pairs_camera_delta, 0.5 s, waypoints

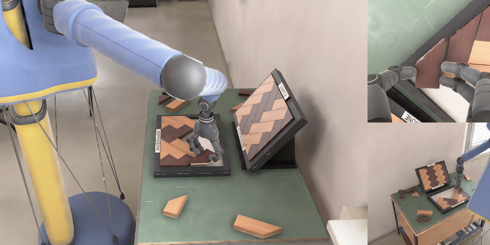R 91 141 1602, 1 83 55, -74 -37 56, 45, tips 0 -35 159, 15 32 160, -15 33 160. Base. Camera 1094, 0 -83 -55

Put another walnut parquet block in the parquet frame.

position x=-7 y=-3 z=+7 rotation rx=+0.5 ry=+1.0 rz=+1.1 grip=-15 thumb thumb_x=+0 thumb_y=+11 thumb_z=-4 index index_x=+0 index_y=-8 index_z=-3 middle middle_x=+0 middle_y=-8 middle_z=-3 | base forward=+0 left=+0 turn_left=+0.0
